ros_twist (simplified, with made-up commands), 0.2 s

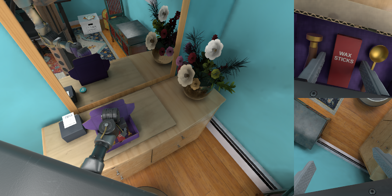R 377 -509 1229, 0 0 -100, 0 100 0, 110. L 426 284 767, 1 -4 -100, -70 71 -4, 66. Base. Head 16 52. Camera 122 21 1583, 59 17 -79, 28 -96 0

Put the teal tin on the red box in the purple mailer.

right_twist: {linear: {x: 0.000, y: 0.000, z: 0.000}, angular: {x: 0.00, y: 0.00, z: 0.00}}
right_gripper: {position: 0.110}
left_twist: {linear: {x: -0.005, y: -0.002, z: 0.040}, angular: {x: 0.00, y: 0.00, z: 0.00}}
left_gripper: {position: 0.066}
cmd_vel: {linear: {x: 0.000, y: 0.000}, angular: {z: 0.00}}
head: {pan: 0.00, tilt: 0.00}
